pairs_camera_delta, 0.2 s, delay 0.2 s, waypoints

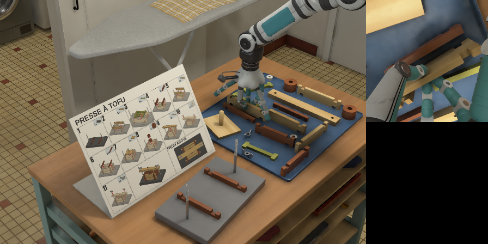R 227 -63 1875, 1 81 58, 68 -44 59, 11, tips 0 -13 146, 112 -36 130, 8 12 146, -8 12 146, -110 -36 132. Base. Camera 1086, -1 -81 -59

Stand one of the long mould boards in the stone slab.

position x=+0 y=-16 z=-12 rotation rx=+0.0 ry=-0.3 rz=+0.5 grip=-11 thumb thumb_x=+0 thumb_y=+19 thumb_z=-12 index index_x=-10 index_y=+3 index_z=+8 middle middle_x=-9 middle_y=-14 middle_z=-10 ring ring_x=+9 ring_y=-14 ring_z=-10 little little_x=+9 little_y=+3 little_z=+8 | base forward=+0 left=+0 turn_left=+0.0
